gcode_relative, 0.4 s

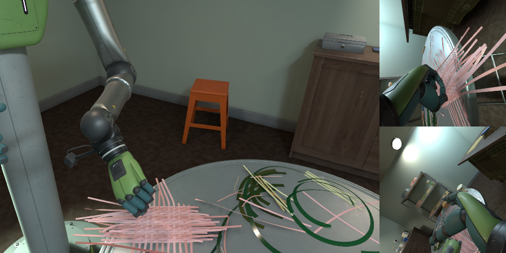R 507 -119 1025, 28 96 7, 96 -28 1, 96, tips 15 -12 123, 21 106 124, 4 106 125, -13 107 122, -28 104 102. L 557 113 749, 31 50 -81, -84 54 2, 0, tips 18 -40 106, 19 -51 108, 6 -43 68, -10 -41 60, -22 -40 54. Camera 980 -178 1250, -62 61 -49, 68 73 5

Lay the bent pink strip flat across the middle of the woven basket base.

T2 G91 G1 X1.0 Y-6.6 Z-19.4
